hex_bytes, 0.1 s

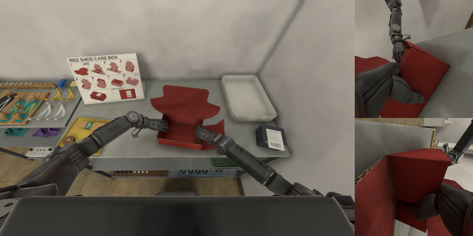R 135 672 367, 8 60 80, -100 1 10, 0, tips 16 35 103, 17 45 106, 3 43 105, -12 40 103, -24 40 92. L -85 678 374, 32 89 32, -94 24 26, 20, tips 12 -20 107, 20 -54 104, 3 -52 103, -11 -50 101, -23 -57 92. Base. Head 0 56. Camera 713, 0 83 56, 100 0 0

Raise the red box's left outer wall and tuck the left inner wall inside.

800800800800800800FFF8008008008008008008008008008008008008008008008148108317BC7F4817F72800800800800800800800800800800800800800800800800800800800800
